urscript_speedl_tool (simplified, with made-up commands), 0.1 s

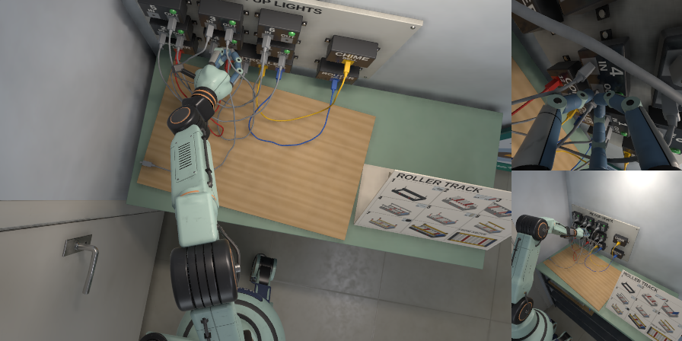R -50 932 370, 32 45 83, 72 -69 10, 5, tips 0 -14 147, 3 2 142, -9 11 146. Base. Camera 2015, 2 100 8, 100 -2 0

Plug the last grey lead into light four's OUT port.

speedl(in_tool([-0.001, 0.006, 0.013, -0.04, -0.07, 0.04]), a=5)
rq_move(255)
set_thumb([0.000, -0.011, 0.000])
set_index([0.000, 0.000, 0.000])
set_middle([-0.010, 0.000, 0.010])
set_base([0.000, 0.000, 0.00])
